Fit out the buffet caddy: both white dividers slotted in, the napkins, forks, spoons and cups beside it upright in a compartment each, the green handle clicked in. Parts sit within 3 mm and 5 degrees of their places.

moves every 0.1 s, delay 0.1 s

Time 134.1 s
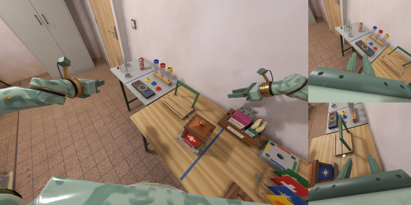C549 R608601358455570555577500564046e632546256 L436577349516549585598501480019e367541262 E506549

R452499525502500502500
R452500525503500502500
R453502525503500502500
R454504525
R454506525502500501500
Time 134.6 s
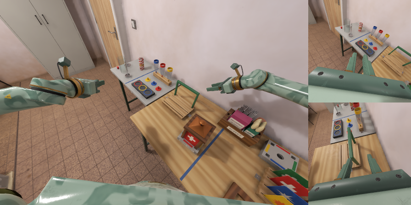C549 R583602372452567557577501563046e624547270 L436577349516549585598501480019e367541263 E506549

R456508523503500502500
R461510520
R471509515502500501500
R480506511
R491503505
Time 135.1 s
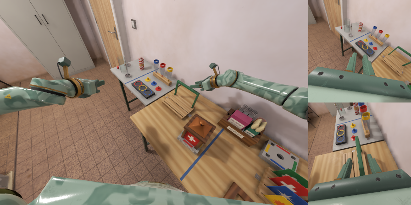C549 R563606382451564559577500564046e611551282 L436577349516549585598501480019e367541262 E506549

hold
hold
hold
hold
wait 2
R496505505
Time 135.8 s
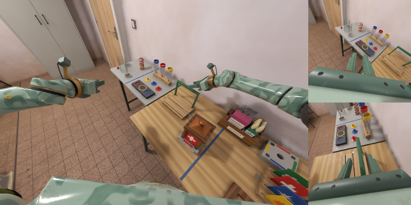C549 R562607383451564559577500564046e609552284 L436577349516549585598501480019e367541262 E506549

R491511511
R489516512
R491518511501501500488
R494517508501501501500
R496515504
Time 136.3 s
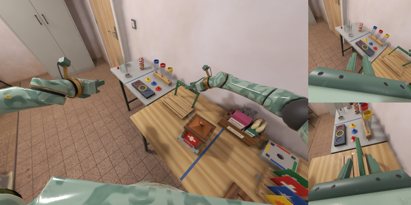C549 R558613388451563560577500563035e602557288 L436577349516549585598501480019e367541262 E506549

R499508502
R500502501
hold
R500500499500500500466
hold
